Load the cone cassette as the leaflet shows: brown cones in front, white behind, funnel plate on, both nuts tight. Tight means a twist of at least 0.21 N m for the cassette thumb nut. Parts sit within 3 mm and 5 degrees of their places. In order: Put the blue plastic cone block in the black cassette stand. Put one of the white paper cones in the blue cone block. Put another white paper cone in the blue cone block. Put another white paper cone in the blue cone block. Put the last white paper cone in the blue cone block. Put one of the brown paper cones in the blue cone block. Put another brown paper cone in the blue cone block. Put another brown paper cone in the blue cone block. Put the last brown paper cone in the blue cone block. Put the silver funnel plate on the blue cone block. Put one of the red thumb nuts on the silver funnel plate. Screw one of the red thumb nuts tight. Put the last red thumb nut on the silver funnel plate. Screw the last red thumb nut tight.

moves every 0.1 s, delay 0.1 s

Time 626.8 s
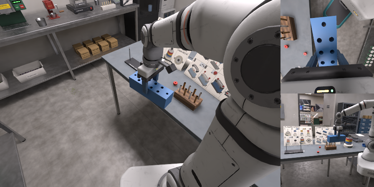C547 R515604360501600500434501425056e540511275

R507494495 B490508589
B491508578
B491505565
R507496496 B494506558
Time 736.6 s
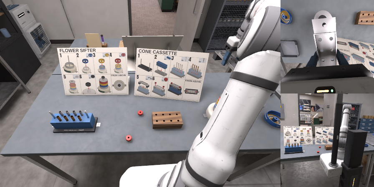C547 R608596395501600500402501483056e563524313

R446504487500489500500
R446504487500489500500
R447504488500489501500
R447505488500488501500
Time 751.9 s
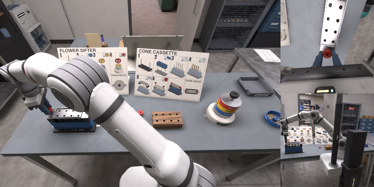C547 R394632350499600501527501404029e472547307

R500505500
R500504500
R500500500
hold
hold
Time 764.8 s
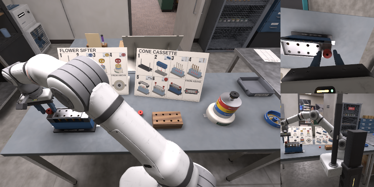C547 R394633350500600501412500452039e472548308

R500500500500446500500
R500500500500447500500
R500500500500447500500
R500500499500446500500
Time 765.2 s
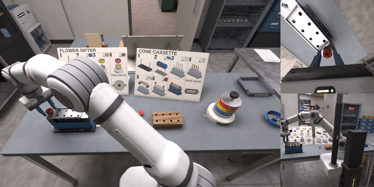C547 R393633350499600501462501408039e472548308

R500500500500446500500
R500499500500447500500
R500500500500447500500
R500500500500447500500
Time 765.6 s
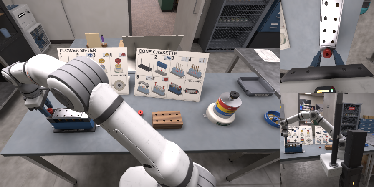C547 R394633350499600501538501408039e472548308

R501500500500446500500
R500500500500446500500
R500500500500447500500
R500499500501447500500
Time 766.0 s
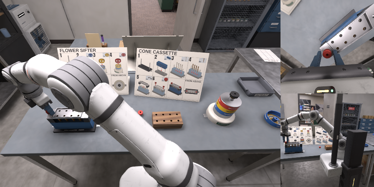C547 R394633350499600500592501461039e472548308

R500499500501446500500
R500499499500446500500
R500500500500447500500
R500500500500447500500
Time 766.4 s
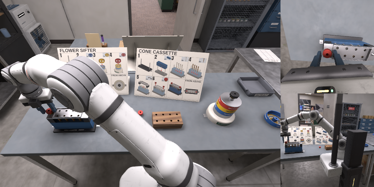C547 R394633350499600501593500538039e472548308

R500500500500450500500
R500500500500468500500
R500500500500488500500
hold
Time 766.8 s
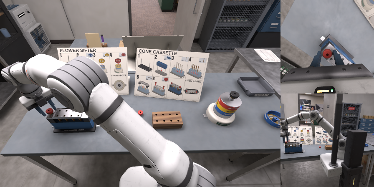C547 R394633350499600501565500576039e472548308

hold
R500500500500500500478
hold
hold
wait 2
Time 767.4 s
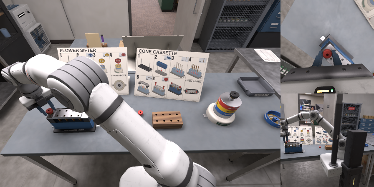C547 R394633350499600501565500576030e472548308

hold
R500499500500504500500
R500499500500522500500
R500500500500541500500
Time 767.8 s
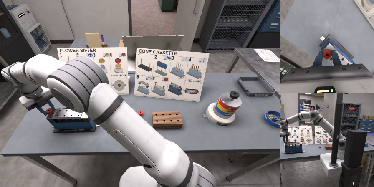C547 R394633350500600501574500567029e472548308

R500500500500551500500
R500500500500554500500
R500500500500554500500
R500500500500553500500
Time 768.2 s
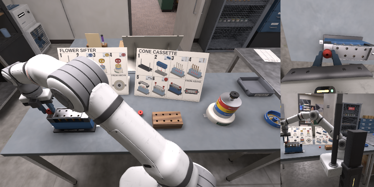C547 R394633350500600501600500497029e472548308

R500500500500553500500
R500500500500554500500
R500500500500554500500
R500500500500554500500
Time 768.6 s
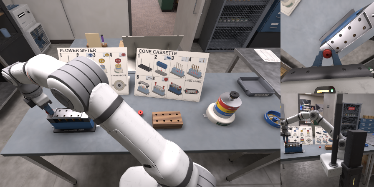C547 R394634350500600501562501421029e472548308

R500500500500554500500
R500500500500553500500
R500500500500553500500
R500500500500554500500
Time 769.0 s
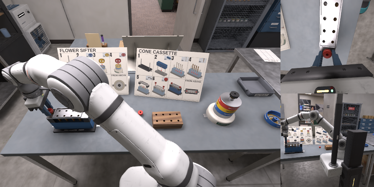C547 R394634350499600501489500401029e472548308

R500500500500554500500
R500500500500554500500
R500500500500553500500
R500500500500553500500
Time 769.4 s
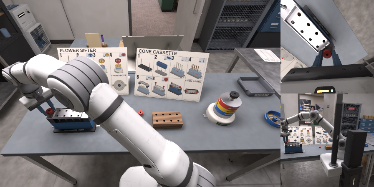C547 R394634350499600501428500430029e472548308

R500500500500554500500
R500500500500554500500
R500500500500553500500
R500500500500553500500
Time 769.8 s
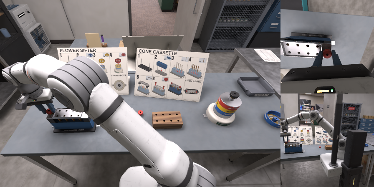C547 R394634350499600501400499501029e472548308

R500500500500554500500
R500500500500554500500
R500500500500554500500
R500500500500554500500
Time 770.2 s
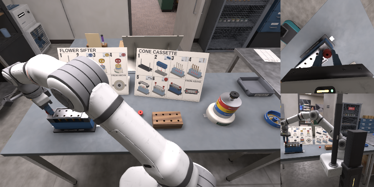C547 R394634350499600501430499571029e472548308

R500500500500553500500
R500500500500553500500
R500500500500554500500
R500500500500550500500
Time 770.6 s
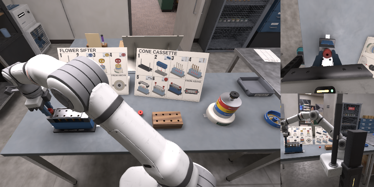C547 R394634350499600501501499600029e472548308

R500500500500532500500
hold
R500500500500502500500
hold
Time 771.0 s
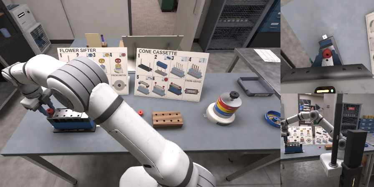C547 R393634350499600501529499596029e472548308

R500500500500500500510
hold
hold
hold
R500499499500496500500
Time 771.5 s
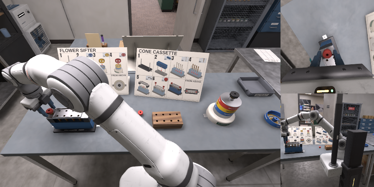C547 R393634350499600501529499596039e472548308

R500499500500478500500
R500500500500459500500
R500500500500449500500
R500500500500447500500
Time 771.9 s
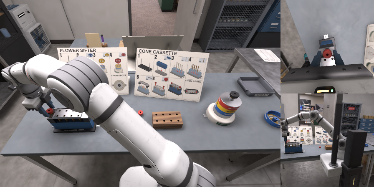C547 R393634350499600501479499598039e472548308

R500500500500446500500
R501500500500446500500
R501500500500447500500
R500499500500447500500
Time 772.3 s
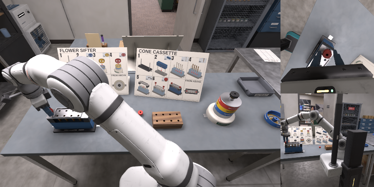C547 R394634350499600501422499563039e472548308

R500499499500446500500
R500500499500446499500
R500500500500447499500
R500500500500447500500
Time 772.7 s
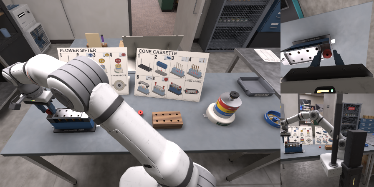C547 R394634350500600501401500489039e472548308

R500500500500446500500
R500499500500446500500
R500500500500447500500
R500500500500447500500
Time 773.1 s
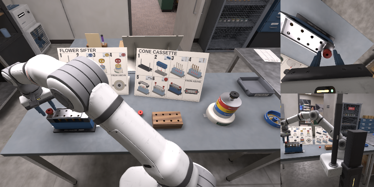C547 R393634350499600501437500422039e472548308

R501500500500446500500
R500500500500446500500
R500500500500447500500
R500499500500447500500
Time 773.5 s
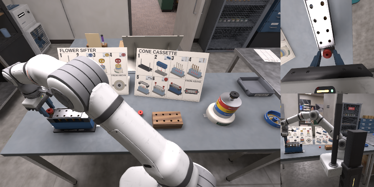C547 R394634350499600501510501400039e472548308

R500499500500446500500
R500500500500446500500
R500500500500447500500
R500500500500447500500
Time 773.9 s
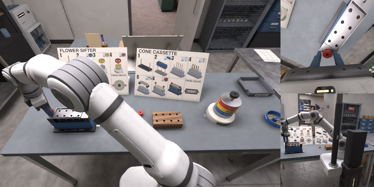C547 R394634350499600500577501436039e472548308

R500500500501446500500
R500500500501446500500
R500499499500447500500
R500499500500447500500
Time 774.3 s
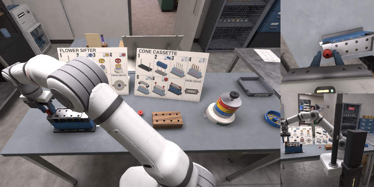C547 R394634350500600501600500509039e472548308

R500500500500447500500
R500500500500450500500
R500500500500468500500
R500500500500488500500
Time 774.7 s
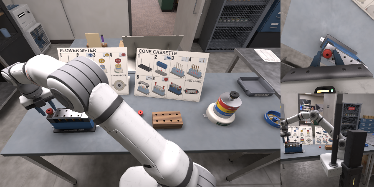C547 R393634350499600501568500573039e472548308

hold
hold
R500499500500500500478
hold
hold
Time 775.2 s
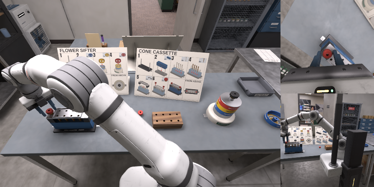C547 R393634350500600501565499576037e472548308

hold
hold
hold
R500500499500504500500
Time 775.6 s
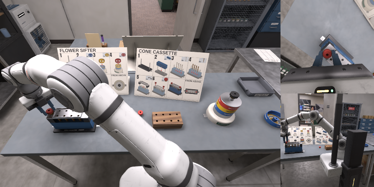C547 R393634350500600501565499576029e472548308

R500500499500522500500
R500500499500541500500
R500500499500551500500
R500500499500553500500
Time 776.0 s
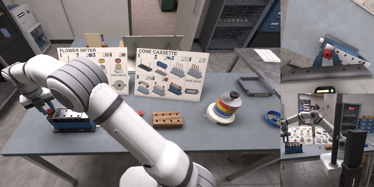C547 R394634350500600501593500536029e472548308

R500500499500554500500
R500500499500554501500
R500500499500554501500
R500500499500554500500
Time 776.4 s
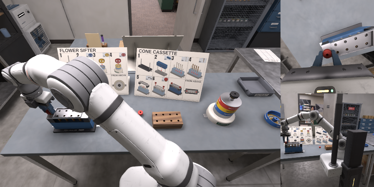C547 R394634350499600501592501460029e472548308

R500500499500554500500
R500500499500553500500
R500500499500553500500
R500500500500554500500
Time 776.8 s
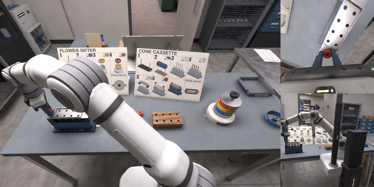C547 R394634350500600501537501407029e472548308

R500500500500554500500
R500500500500553500500
R500500500500553500500
R500500500500554500500
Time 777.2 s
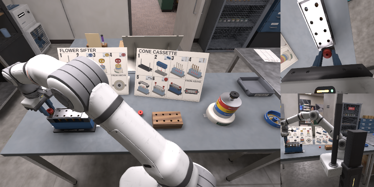C547 R394634350500600501461500408029e472548308

R500500500500554500500
R500500500500554500500
R500500500500553500500
R500500500500553500500
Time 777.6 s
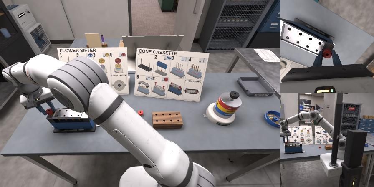C547 R394634350499600501404500472029e472548308

R500500500500554500500
R500500500500554500500
R500500500500553500500
R500500500500553500500
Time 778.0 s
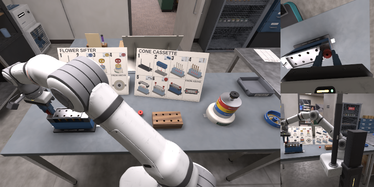C547 R394634350499600501412499547029e472548308

R500500500500554500500
R500500500500554500500
R500500500500554500500
R500500500500553500500
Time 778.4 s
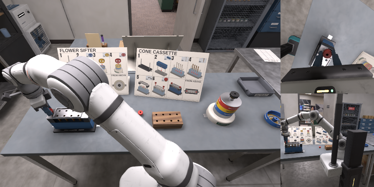C547 R393634350499600501462499593029e472548308

R500500500500553500500
R500500500500550500500
R500500500500532500500
R500500500500512500500
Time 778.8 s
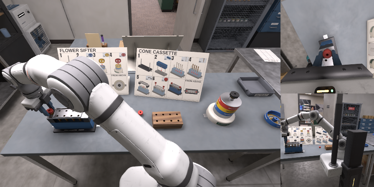C547 R393634350499600501526499596029e472548308

hold
hold
R500500500500500500510
hold
hold
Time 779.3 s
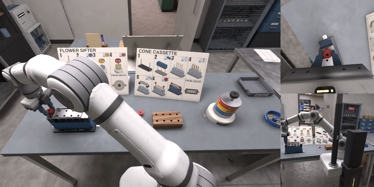C547 R393634350499600501528499596034e472548308

hold
R501500499500497500500
R500500499500478500500
R500500500500458500500
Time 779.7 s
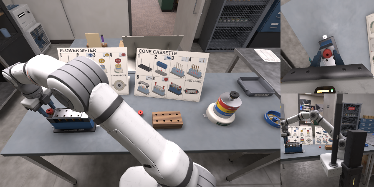C547 R393634350499600501507499600039e472548308

R500500500500448500500
R500500500500447500500
R500499500500447500500
R500500500500446500500
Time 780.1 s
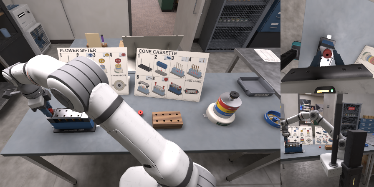C547 R393634350499600501435499576039e472548308

R500500500500446500500
R501500500500446500500
R500499500500446500500
R500499500500446500500
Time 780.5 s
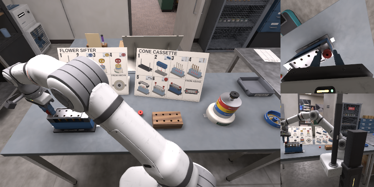C547 R393634350499600501400499508039e472548308

R500500500500447500500
R500500500500447500500
R500500500500446500500
R500500500500446500500
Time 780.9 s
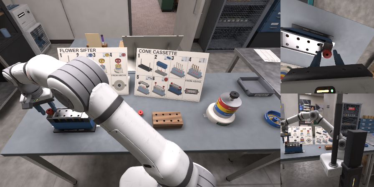C547 R393634350499600501424500435039e472548308

R500500500500446500500
R501500500500446500500
R501500500501446500500
R500499500501447500500
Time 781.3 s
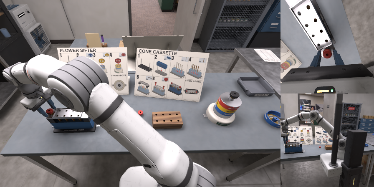C547 R394634350499600501483501402039e472548308

R500499499500447500500
R500500499500446500500
R500500500500446500500
R500500500500446500500
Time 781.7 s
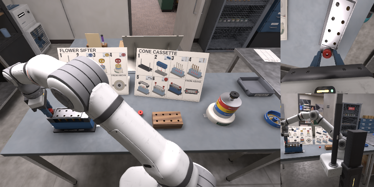C547 R394634350499600501557501418039e472548308

R500500500500446500500
R500500500500447500500
R500499500500447500500
R500500500501450500500
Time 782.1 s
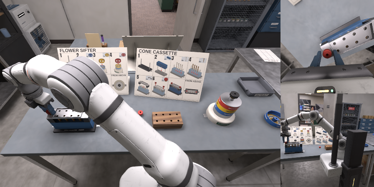C547 R394634350499600500598501482039e472548308

R500500500501468500500
R500500500500488500500
R500499500
R500500500500500500500
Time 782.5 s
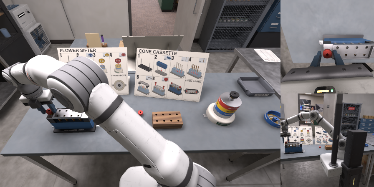C547 R394634350500600501599500511039e472548308

R500499500500500500478
hold
R500500500
hold
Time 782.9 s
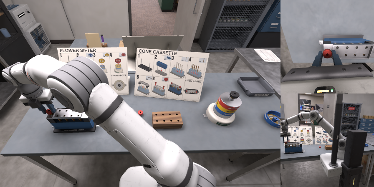C547 R394634350500600501599500511030e472548308

hold
hold
R500500500500504500500
R500500500500522500500
R500500500500541500500
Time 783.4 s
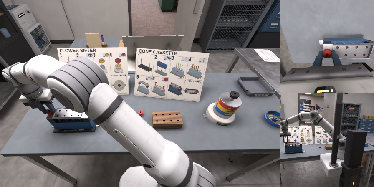C547 R394634350500600501600500505029e472548308

R500500500500551500500
R500500500500553500500
R500500500500554500500
R500500500500554500500
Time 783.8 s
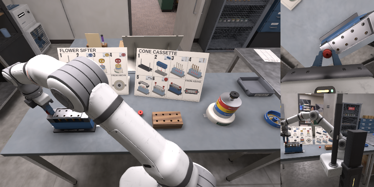C547 R394634350500600501578501437029e472548308

R500500500500553500500
R500500500500553500500
R500500500500554500500
R500501500500554500500
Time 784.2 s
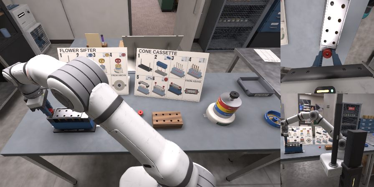C547 R394634350499600500501501400029e472548308

R500501500500553500500
R500501500500553500500
R500501500500554500500
R500501500500554500500
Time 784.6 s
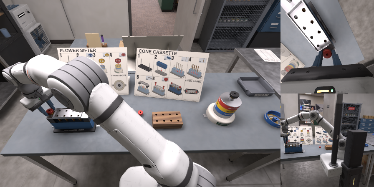C547 R393634350499600501430500428029e472548308

R500501500500553500500
R500501500500553500500
R500501500500554500500
R500501500500554500500
